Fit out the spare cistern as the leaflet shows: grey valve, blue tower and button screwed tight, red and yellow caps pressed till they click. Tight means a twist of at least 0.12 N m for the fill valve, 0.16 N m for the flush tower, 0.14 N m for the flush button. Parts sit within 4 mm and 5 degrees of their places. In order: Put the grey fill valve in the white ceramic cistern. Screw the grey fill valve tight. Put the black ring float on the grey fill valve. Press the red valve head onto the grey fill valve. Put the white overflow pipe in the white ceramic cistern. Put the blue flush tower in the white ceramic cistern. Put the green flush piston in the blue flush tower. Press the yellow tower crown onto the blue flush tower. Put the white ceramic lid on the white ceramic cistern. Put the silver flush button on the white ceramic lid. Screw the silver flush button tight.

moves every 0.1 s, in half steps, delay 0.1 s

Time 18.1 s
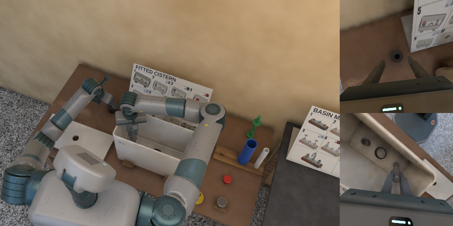C559 R468864442500600500400500493021e549785419 L432890500516595529588500453083e370850417

R501504498502652501500
R501504496502654501500
R501504496500654500500
R501504498500654500500e501522496
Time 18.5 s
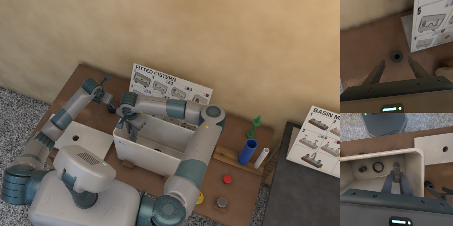C559 R469864442500600500426500567021e550789418 L432890500516595529588500453083e370850417

R501504498500654500500
R501504498501654498500
R501504498501654498500
R501504498501654498500
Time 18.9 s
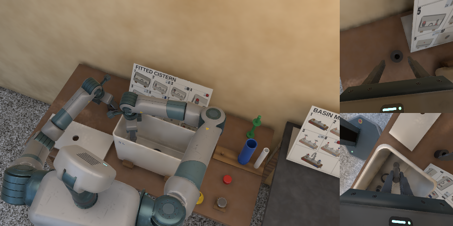C559 R469864442500600500498500600021e550792418 L432890500516595529588500453083e370850417

R501504498501654498500
R501504498501654498500
R501504498501654498500
R501504498501654498500
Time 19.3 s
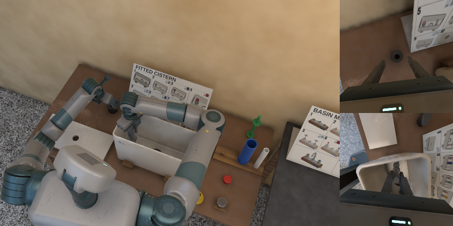C559 R469864442500600500571500570021e549796417 L432890500516595529588500453083e370850417

R501504498500654500500
R501504498500654500500
R501504498500654500500
R501504498500654500500
